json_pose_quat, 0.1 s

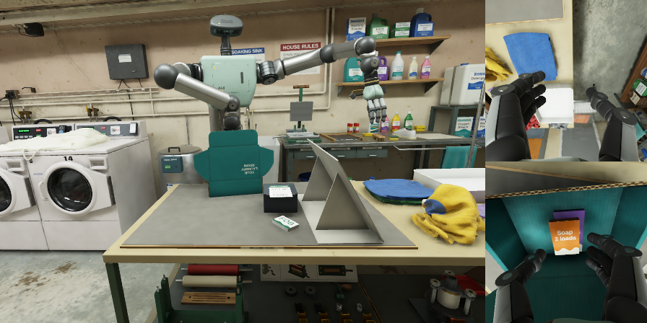R 446 -89 908, 15 -2 -99, 15 99 0, 66, tips 0 -42 145, 23 41 146, 0 41 146, -23 41 147. L 553 544 1126, 8 14 -99, -89 45 0, 65, tips 0 42 145, 23 -41 147, 0 -41 147, -23 -41 147. Base. Camera 1463 -317 1222, -94 25 -24, 26 96 -4
{"right": {"position": [0.446, -0.089, 0.908], "rotation": [0.078, 0.077, 0.994, -0.006], "gripper": 0.066, "thumb": [0.000, -0.042, 0.145], "index": [0.023, 0.041, 0.146], "middle": [0.000, 0.041, 0.146], "ring": [-0.023, 0.041, 0.147]}, "left": {"position": [0.553, 0.544, 1.126], "rotation": [0.069, -0.522, 0.850, 0.040], "gripper": 0.065, "thumb": [0.000, 0.042, 0.145], "index": [0.023, -0.041, 0.147], "middle": [0.000, -0.041, 0.147], "ring": [-0.023, -0.041, 0.147]}, "base": [0.000, 0.000, 0.000]}

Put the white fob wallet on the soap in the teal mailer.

{"right": {"position": [0.442, -0.103, 0.949], "rotation": [0.079, 0.052, 0.996, 0.000], "gripper": 0.050, "thumb": [0.000, -0.033, 0.145], "index": [0.023, 0.032, 0.146], "middle": [0.000, 0.032, 0.146], "ring": [-0.023, 0.032, 0.147]}, "left": {"position": [0.553, 0.545, 1.126], "index": [0.023, -0.040, 0.147]}}
